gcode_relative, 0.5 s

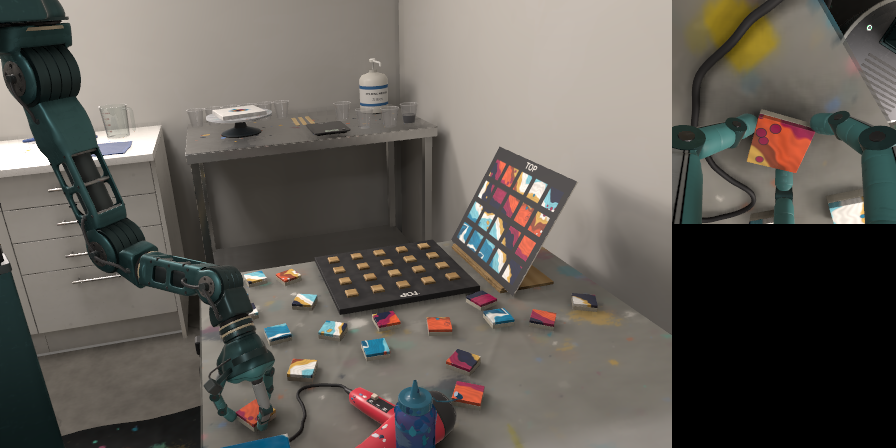R 212 -412 22, 0 0 -100, 6 100 0, 58, tips 0 -36 152, 32 19 152, -33 19 152. Base. Camera -136 -1174 705, 55 75 -37, 79 -61 -6

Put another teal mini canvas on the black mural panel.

G91 G1 X16.0 Y23.4 Z57.7 A0.3 B-0.4 C2.0 S43.4
